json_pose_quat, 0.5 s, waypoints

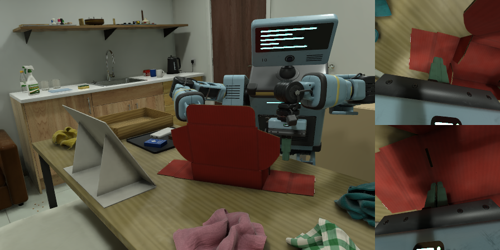R 606 -279 15, -1 -1 -100, 10 100 -1, 2. L 625 23 102, 10 -1 -100, -6 -100 0, 0. Base. Camera 1561 56 475, -90 -35 -27, -35 93 -6
{"right": {"position": [0.606, -0.279, 0.015], "rotation": [0.006, -0.049, -0.999, 0.003], "gripper": 0.002}, "left": {"position": [0.625, 0.023, 0.102], "rotation": [0.002, 0.998, -0.028, 0.049], "gripper": 0.000}, "base": [0.000, 0.000, 0.000]}

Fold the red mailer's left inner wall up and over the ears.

{"right": {"position": [0.606, -0.280, 0.007], "rotation": [0.003, -0.051, -0.999, 0.003], "gripper": 0.000}, "left": {"position": [0.620, 0.114, 0.062], "rotation": [0.002, 1.000, -0.027, 0.012]}}
